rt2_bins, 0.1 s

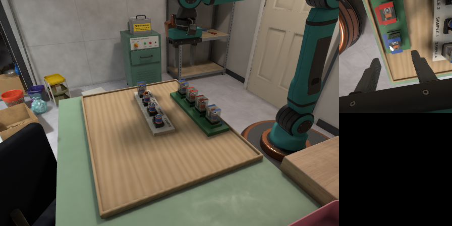R 677 84 1000, 0 0 -100, 95 30 0, 55. Camera 816 833 1263, -9 -84 -54, -99 11 0

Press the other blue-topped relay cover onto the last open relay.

1 128 128 128 128 128 128 128
